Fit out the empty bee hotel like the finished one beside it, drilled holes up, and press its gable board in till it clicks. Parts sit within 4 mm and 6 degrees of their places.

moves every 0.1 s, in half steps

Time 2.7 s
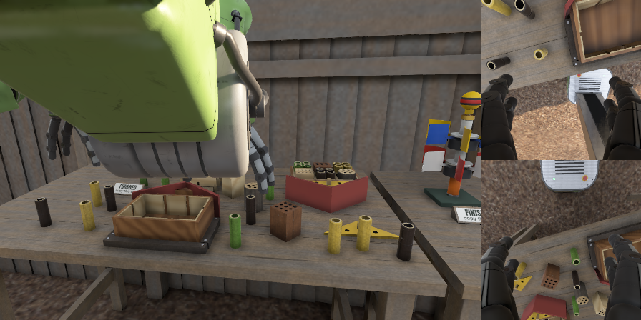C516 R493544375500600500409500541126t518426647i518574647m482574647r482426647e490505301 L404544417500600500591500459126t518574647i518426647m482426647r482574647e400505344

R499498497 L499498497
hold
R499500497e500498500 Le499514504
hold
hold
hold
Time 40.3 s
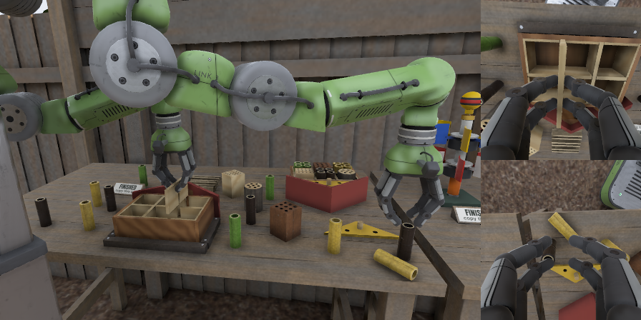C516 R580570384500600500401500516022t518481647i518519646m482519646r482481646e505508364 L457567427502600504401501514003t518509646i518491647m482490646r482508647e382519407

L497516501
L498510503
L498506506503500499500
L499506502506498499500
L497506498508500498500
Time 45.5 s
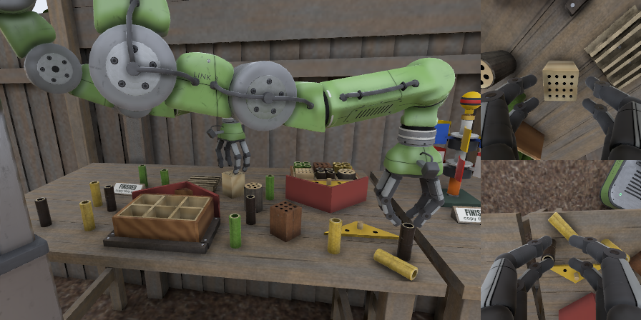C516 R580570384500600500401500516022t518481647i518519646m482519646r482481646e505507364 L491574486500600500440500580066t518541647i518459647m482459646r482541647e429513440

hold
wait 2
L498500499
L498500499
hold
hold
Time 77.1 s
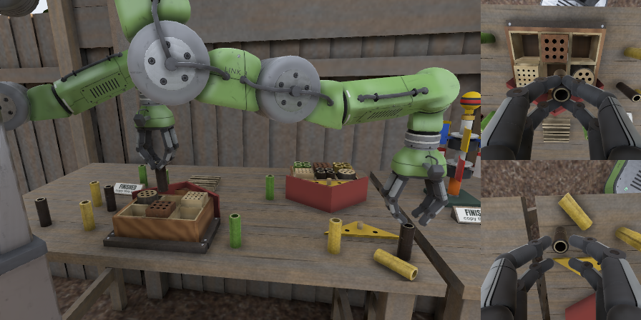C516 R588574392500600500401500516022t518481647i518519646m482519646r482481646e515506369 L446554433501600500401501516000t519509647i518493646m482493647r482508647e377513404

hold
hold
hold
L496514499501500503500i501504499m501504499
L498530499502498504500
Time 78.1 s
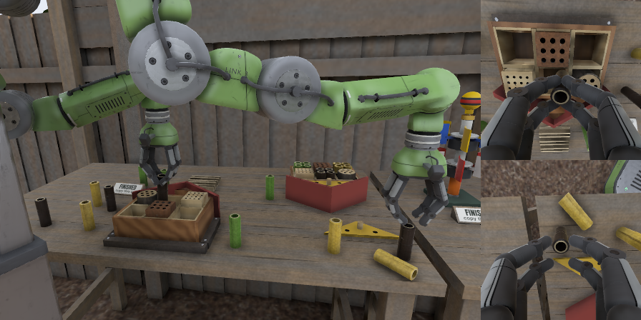C516 R588574392500600500401500516022t518481647i518519646m482519646r482481646e515506369 L446566433497600502401497516000t519508646i518493647m482493647r482507646e378517405

L494556498
Re500498500 L494552498e494530498
L496540499i501503499m501504498r501498499
L494526501t500499500i500501500m500501500r500499500
Lt500501500i500499500m500499500r500501500
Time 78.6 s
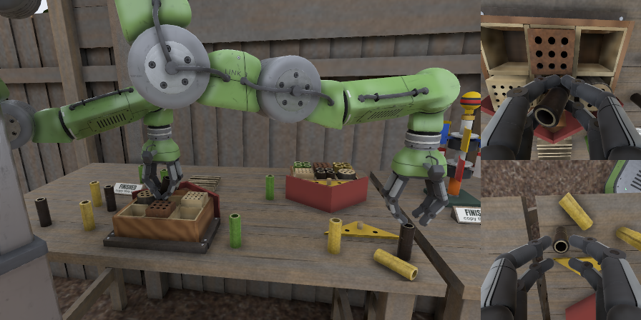C516 R588574392500600500401500516022t518481647i518519646m482519646r482481646e515506369 L446575433497600502401497516000t519508646i518491647m482492648r482507646e377523404

Lt500502500m500499500r500502500
L494502498t500503500i500499499m500499499r500503500
Lt500503500i500498499m500498499r500503500
Lt500506500i500494499m500493499r500507500
Lt499506500i500493500m500492500r500508500
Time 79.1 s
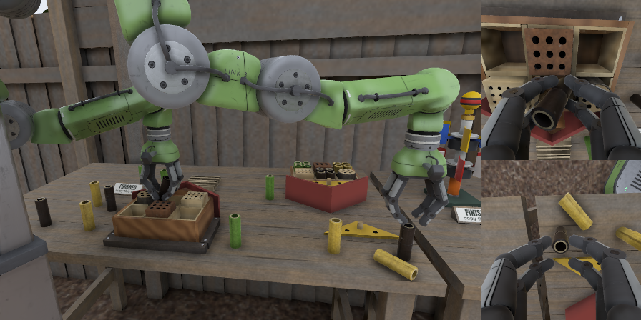C516 R588574392500600500401500516022t518481647i518519646m482519646r482481646e515506369 L446576433497600502401496516010t519513646i518488646m482487647r482512646e377523404

Li500492500m500492499r500507500
Lm500498500r500503500
hold
Lm500502500r500499500
L500498500i500498501
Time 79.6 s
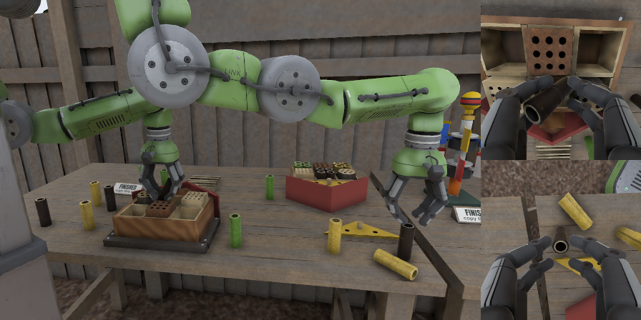C516 R588574392500600500401500516022t518481647i518519646m482519646r482481646e515506369 L446576433497600502401497516019t518516646i518482646m482483646r482516646e377523404

Li500499501m500501500
Li500500501
Li500503500
hold
hold
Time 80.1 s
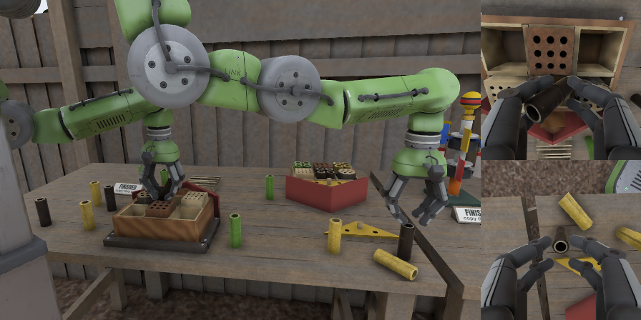C516 R588574392500600500401500516022t518481647i518519646m482519646r482481646e515506369 L446575433497600502401497516017t518516646i518483647m482484646r482516646e377523404

L493498500
L492494502
L490492501
L490490501
L490488501
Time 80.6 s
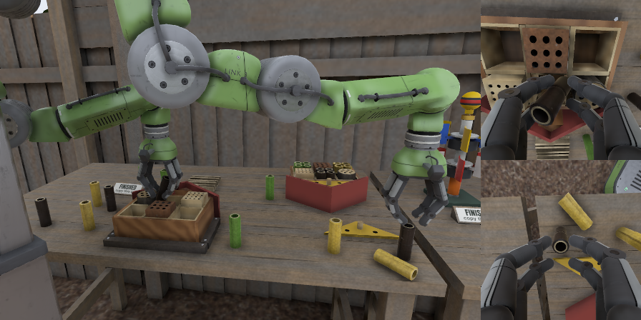C516 R588574392500600500401500516022t518481647i518519646m482519646r482481646e515506369 L445574434497600502401497516017t518516646i518483647m482484647r482516646e376522404

L492488502
L493488500
L493490500
hold
hold
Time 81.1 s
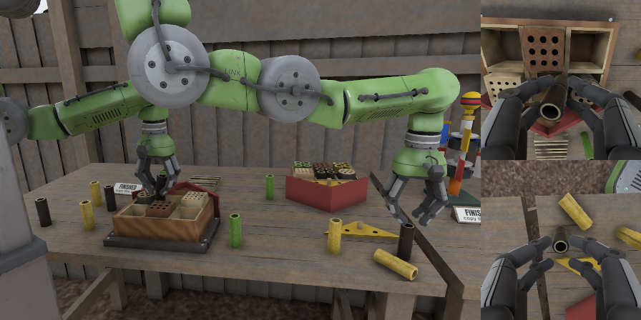C516 R588574392500600500401500516022t518481647i518519646m482519646r482481646e515506369 L443572434497600502401497516017t518516646i518483647m482484646r482516646e375521403

hold
L496492499
L496484499499500497500
L496478499
L496476499499500497500
L496474499499500497500
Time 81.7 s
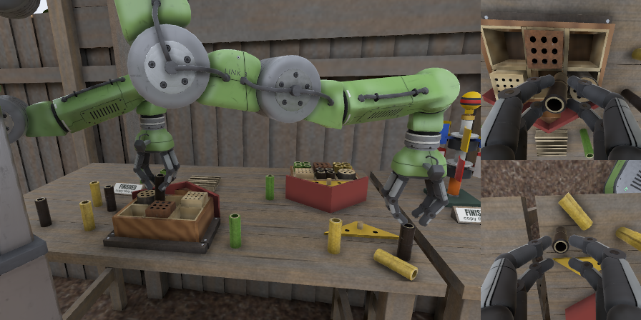C516 R588574392500600500401500516022t518481647i518519646m482519646r482481646e515506369 L443568434498600501401498516017t518516646i518483647m482484646r482516646e375520403

L496472499498500496500
L496478499
L497482501
hold
hold
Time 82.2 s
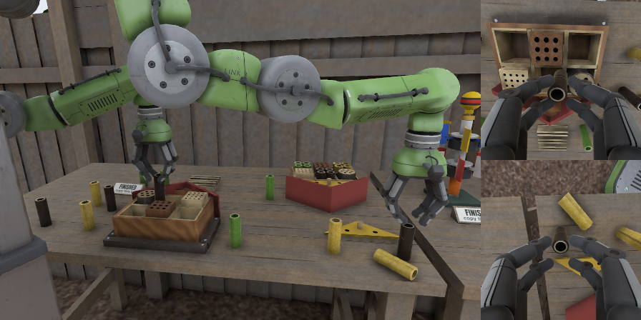C516 R588574392500600500401500516022t518481647i518519646m482519646r482481646e515506369 L443563434500600500401500516017t518516646i518484647m482484646r482516646e374517403

hold
Lt500496500i500505500m500505500r500496500
hold
Lt500496500i500505500m500505500
Lt500496500i500505500m500505500r500496500
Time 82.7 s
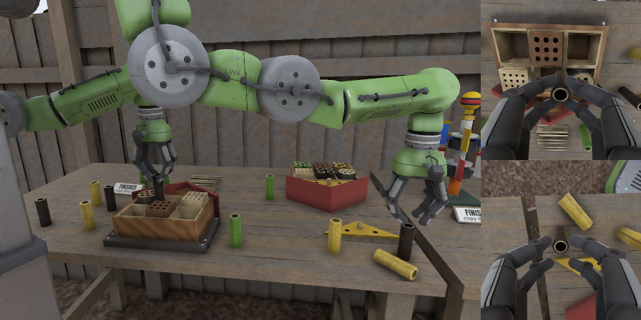C516 R588574392500600500401500516022t518481647i518519646m482519646r482481646e515506369 L443563434500600500401500516008t518512646i518488647m482489647r482512646e374517403

Lt500496500i500505500m500505500r500496500
Lt500496500i500505500m500505500r500496500
Lt501500500i500501499m500501499r500500501
Lt500498499i500505498m500505498r500497499
Lm500504498
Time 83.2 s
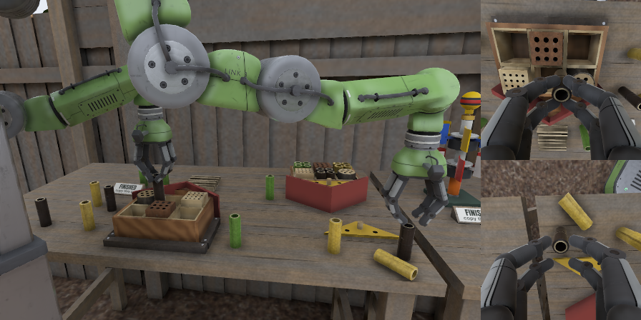C516 R588574392500600500401500516022t518481647i518519646m482519646r482481646e515506369 L443563434500600500401500516002t519510647i518492646m482492646r482510647e374517403

Lr500496498
hold
hold
L500486500
L506474499r500498499
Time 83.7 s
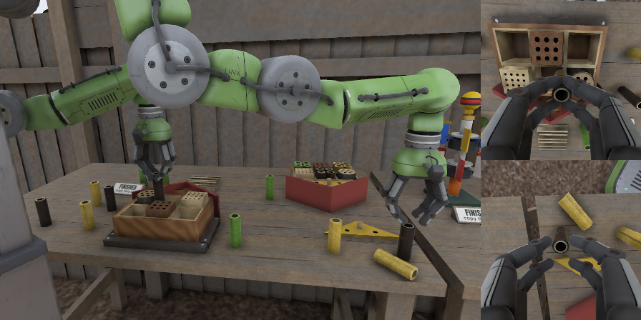C516 R588574392500600500401500516022t518481647i518519646m482519646r482481646e515506369 L443561434500600500401500516001t519510647i518493646m482492646r482510646e375517403

L516476498501500503500
L523488498501500506500
L517494499
hold
L498500499
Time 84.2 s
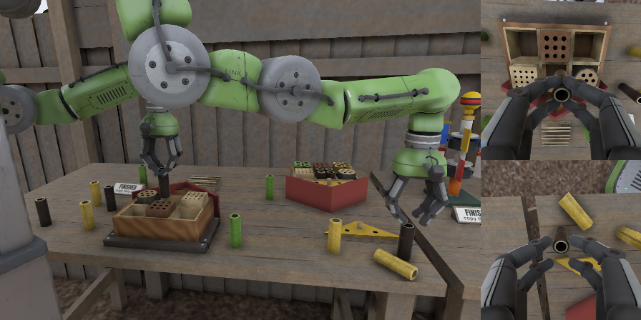C516 R588574392500600500401500516022t518481647i518519646m482519646r482481646e515506369 L447559434497600501401497516001t519510647i518493646m482492646r482510646e379515405

hold
L497502498
L497512498
L497522501499500497500
L497530501
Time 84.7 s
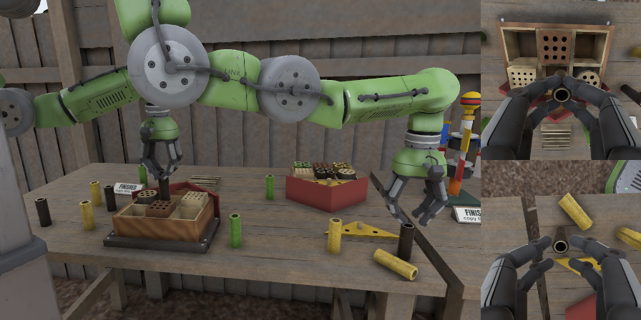C516 R588574392500600500401500516022t518481647i518519646m482519646r482481646e515506369 L447562434498600501401498516001t519510647i518493646m482492646r482510646e379516405

L496534499
L494544498
L493552496
L493548496
L495536497i500502499m500502499r500498499
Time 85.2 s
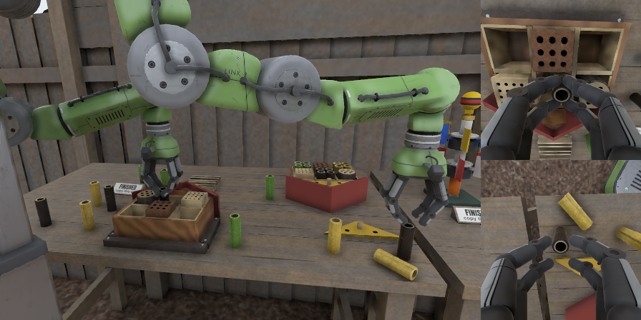C516 R588574392500600500401500516022t518481647i518519646m482519646r482481646e515506369 L446574433498600501401498516001t519510647i518493646m482492646r482510646e377521404

L494520498t500499500i500501500m500501500r500499500
L496510499t500501500i500499500m500499500r500501500
Lt500502500i500499500m500498500
Lt500502500i500498500m500498500r500502500
Lt500503500i500497500m500497500r500503500
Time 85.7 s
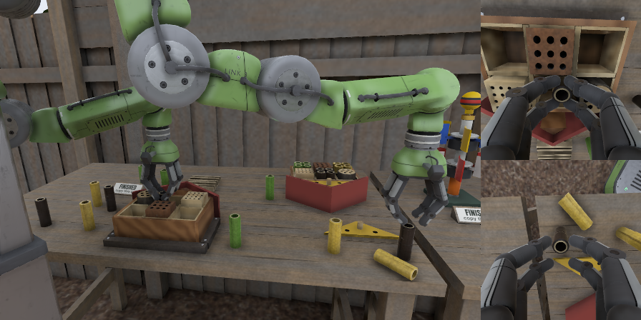C516 R588574392500600500401500516022t518481647i518519646m482519646r482481646e515506369 L446576433498600501401498516004t519511647i518491646m482490646r482512647e376522404

Lt500506500i500492500m500493500r500506500
Lt500506500i500491500r500506500
Lt500505500i500492500r500503500
L497496498t500501500i500494500r500499500
L497484501t500499500r500499500
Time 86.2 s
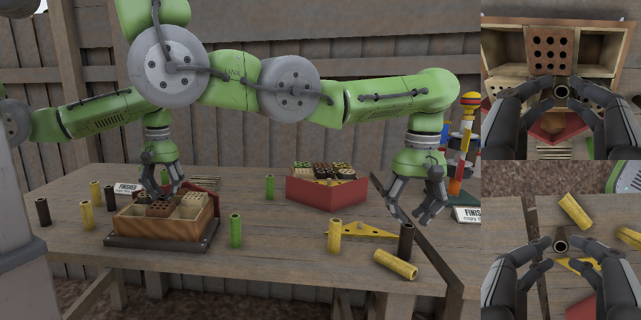C516 R588574392500600500401500516022t518481647i518519646m482519646r482481646e515506369 L446575433498600501401498516020t519518647i518482646m482484646r482516647e376522404

L496470509t500501500i500495500m500497500r500502500
L489472538i500499500
L482484570
L478494594i500502500
L475498601
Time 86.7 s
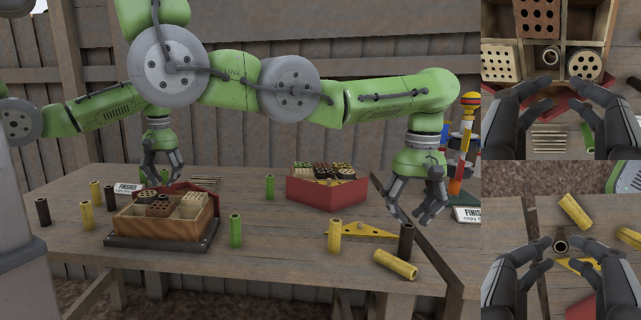C516 R588574392500600500401500516022t518481647i518519646m482519646r482481646e515506369 L443571448499600500401499516022t519519647i518480646m482481646r482519647e380521404

L475500606501500498500
L475500606
L475498606
L473498605
L472498606
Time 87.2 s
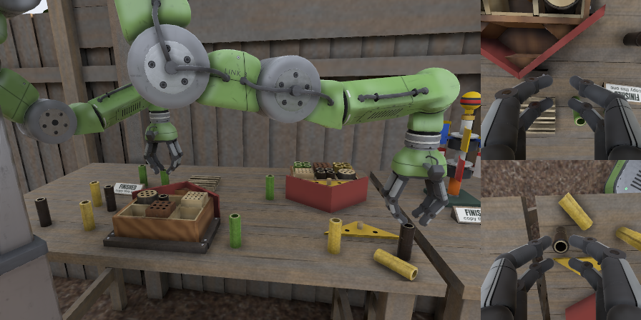C516 R588574392500600500401500516022t518481647i518519646m482519646r482481646e515506369 L437571475500600500401500516022t519519647i518481646m482481646r482519647e391523413

L470498603
L467500596
L468502584
L475512558501500498500
L484520530
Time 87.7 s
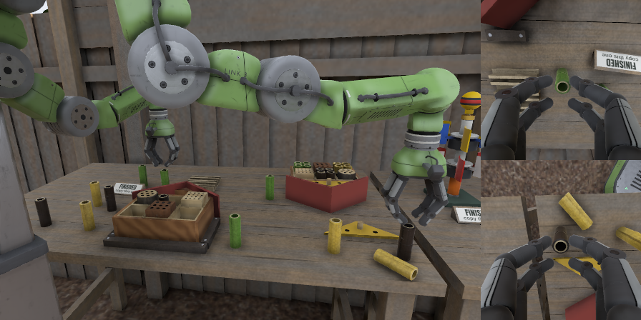C516 R588574392500600500401500516022t518481647i518519646m482519646r482481646e514506369 L430573496500600499401500516022t519519647i518481646m482481646r482519647e396522427

L493516510
hold
hold
hold
L498512499t500498500i500502500m500502500r500498500
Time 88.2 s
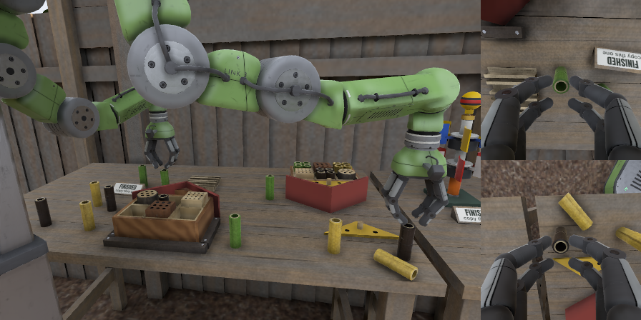C516 R588574392500600500401500516022t518481647i518519646m482519646r482481646e514506369 L430574496500600500401500516022t519519647i518481646m482481646r482519647e396523428

L497526501t500497499i500503499m500504499r500496499
L497532501t500497499i500503499m500504499r500495499
L497528501t500496500i500503500m500504500r500496500
L498516499m500503501r500496501
Lt500497501i500502501m500503501r500497501
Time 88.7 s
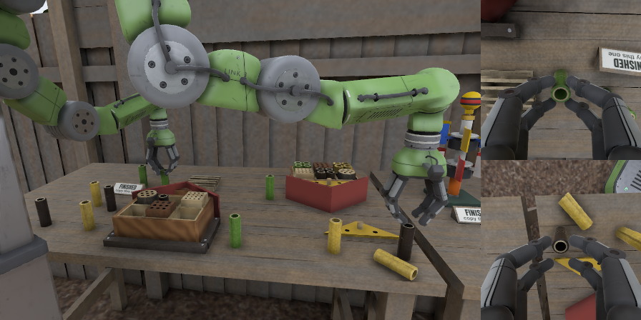C516 R588574392500600500401500516022t518481647i518519646m482519646r482481646e514506369 L430580497500600500401500516013t519514646i518485646m482486647r482513647e396525428

Lt500496500i500503501m500504500r500495500
Lt500495500i500504501m500505500r500494500
Lt500495500i500505500m500505500r500494500
Lt500495500i500506500m500505500r500495500
L497496498t500501500i500506500m500500499r500496500
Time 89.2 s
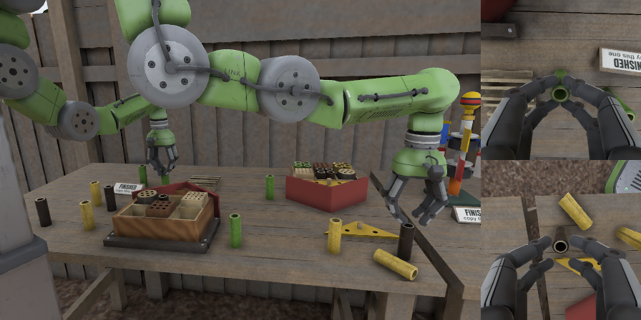C516 R588574392500600500401500516022t518481647i518519646m482519646r482481646e514506369 L430580497500600500401500516003t519508647i518489647m482491647r482507648e396525428

L497480498t500499499i500502499m500502499r500497499
L498460499t500496498i500505497m500506498r500494497
L500434500i500503497m500506498r500495497
L499416497i500504498
L504406491
